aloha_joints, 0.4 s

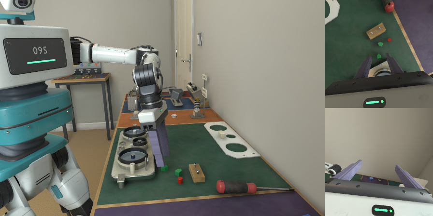R joints 41 53 26 139 -103 83 17, 428 -273 496, 91 41 -7, 42 -90 11, 128. L joints 83 22 -92 91 74 -83 -104, 509 66 47, 17 1 -98, 9 -100 0, 56. Torso joints 336. Base. Camera 737 -504 395, -35 89 -29, 93 36 -3
[1.454, 0.376, -1.605, 1.593, 1.291, -1.453, -1.808, 0.43, 0.709, 0.933, 0.451, 2.424, -1.793, 1.447, 0.296, 1.00, 0.336, 0.000, 0.000, 0.000]

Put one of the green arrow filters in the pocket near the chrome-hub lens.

[1.423, 0.369, -1.623, 1.572, 1.255, -1.422, -1.802, 0.22, 0.709, 0.933, 0.451, 2.424, -1.793, 1.447, 0.296, 1.00, 0.336, 0.000, 0.000, 0.000]
